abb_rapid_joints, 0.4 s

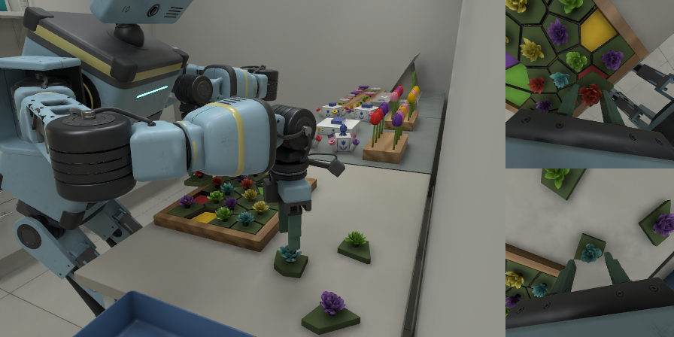R joints 116 47 -90 97 87 -87 28, 540 -259 72, 0 0 -100, 38 -92 0, 53. L joints 114 7 -86 125 -93 96 41, 287 -23 102, -1 0 -100, -97 -23 1, 40. Torso joints 363. Base. Camera 605 -857 432, -20 92 -35, 98 20 -4
T_ROB_R: MoveAbsJ [116.0,46.9,-90.0,96.9,86.8,-87.5,27.7], vmax, fine, tool0;
T_ROB_R: g_MoveTo 53.1;
T_ROB_L: MoveAbsJ [114.1,6.7,-86.4,124.8,-92.8,95.8,40.9], vmax, fine, tool0;
T_ROB_L: g_MoveTo 39.6;
Set_torso [363.4];
Set_base [0.0,0.0,0.0];

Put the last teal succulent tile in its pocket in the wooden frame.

T_ROB_R: MoveAbsJ [112.8,46.4,-90.7,95.7,84.3,-84.6,27.1], vmax, fine, tool0;
T_ROB_R: g_MoveTo 50.1;
T_ROB_L: MoveAbsJ [110.7,7.3,-91.0,124.4,-98.5,93.5,40.3], vmax, fine, tool0;
T_ROB_L: g_MoveTo 37.7;
Set_base [0.1,0.1,0.0];
